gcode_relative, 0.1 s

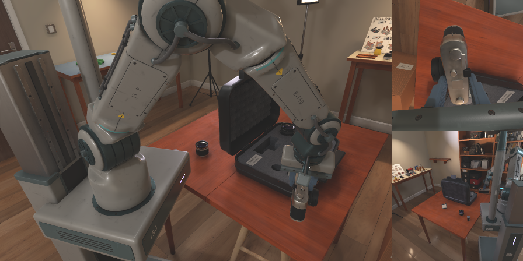R 508 150 885, 2 29 -96, -100 9 0, 36. Base. Camera 420 -394 1342, -30 82 -49, 95 30 -7

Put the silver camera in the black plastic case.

G91 G1 X-5.3 Y20.8 Z8.1 A-0.1 B0.0 C-1.6 S25.3
